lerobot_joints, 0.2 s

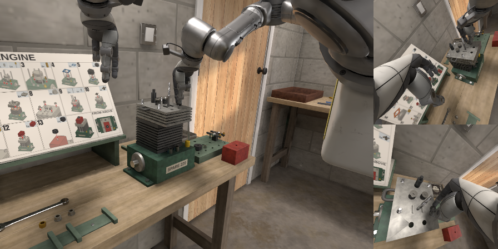R joints 100 43 -99 122 65 -88 135, 610 -71 256, 0 1 -100, 84 -54 -1, 2, tips 16 38 134, 17 63 135, 7 48 67, -11 46 60. L joints 122 76 -124 129 76 -30 49, 594 194 352, 0 0 -100, -81 58 0, 66, tips 12 -10 134, 26 -92 135, 7 -92 135, -11 -44 71. Torso joints 690. Base. Camera 43 512 422, 64 -71 -29, -73 -68 6
{"right_j1.pos": 100.1, "right_j2.pos": 42.9, "right_j3.pos": -99.5, "right_j4.pos": 121.5, "right_j5.pos": 64.9, "right_j6.pos": -88.2, "right_j7.pos": 135.3, "right_grip.pos": 2, "right_thumb_x.pos": 16.5, "right_thumb_y.pos": 38.0, "right_thumb_z.pos": 134.2, "right_index_x.pos": 17.3, "right_index_y.pos": 63.2, "right_index_z.pos": 134.9, "right_middle_x.pos": 7.2, "right_middle_y.pos": 48.5, "right_middle_z.pos": 67.3, "right_ring_x.pos": -10.8, "right_ring_y.pos": 46.4, "right_ring_z.pos": 60.0, "left_j1.pos": 122.4, "left_j2.pos": 75.9, "left_j3.pos": -123.7, "left_j4.pos": 128.8, "left_j5.pos": 76.5, "left_j6.pos": -30.1, "left_j7.pos": 48.7, "left_grip.pos": 64, "left_thumb_x.pos": 11.9, "left_thumb_y.pos": -9.7, "left_thumb_z.pos": 133.8, "left_index_x.pos": 25.6, "left_index_y.pos": -91.6, "left_index_z.pos": 135.4, "left_middle_x.pos": 6.7, "left_middle_y.pos": -92.1, "left_middle_z.pos": 135.2, "left_ring_x.pos": -11.0, "left_ring_y.pos": -43.5, "left_ring_z.pos": 71.2, "t1.pos": 689.8, "forward.pos": 0.0, "left.pos": 0.0, "turn_left.pos": 0.0}

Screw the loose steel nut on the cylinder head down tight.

{"right_j1.pos": 100.3, "right_j2.pos": 37.7, "right_j3.pos": -96.7, "right_j4.pos": 115.1, "right_j5.pos": 76.4, "right_j6.pos": -97.5, "right_j7.pos": 149.5, "right_grip.pos": 0, "right_thumb_x.pos": 17.0, "right_thumb_y.pos": 44.6, "right_thumb_z.pos": 132.2, "right_index_x.pos": 17.8, "right_index_y.pos": 60.2, "right_index_z.pos": 133.9, "right_middle_x.pos": 7.2, "right_middle_y.pos": 48.5, "right_middle_z.pos": 67.2, "right_ring_x.pos": -10.8, "right_ring_y.pos": 45.6, "right_ring_z.pos": 60.4, "left_j1.pos": 122.4, "left_j2.pos": 75.8, "left_j3.pos": -123.7, "left_j4.pos": 128.8, "left_j5.pos": 76.5, "left_j6.pos": -30.1, "left_j7.pos": 48.7, "left_grip.pos": 64, "left_thumb_x.pos": 11.8, "left_thumb_y.pos": -9.3, "left_thumb_z.pos": 133.9, "left_index_x.pos": 25.7, "left_index_y.pos": -91.5, "left_index_z.pos": 135.4, "left_middle_x.pos": 6.6, "left_middle_y.pos": -92.3, "left_middle_z.pos": 135.3, "left_ring_x.pos": -11.0, "left_ring_y.pos": -43.3, "left_ring_z.pos": 70.7, "t1.pos": 689.7, "forward.pos": 0.0, "left.pos": -0.1, "turn_left.pos": 0.0}
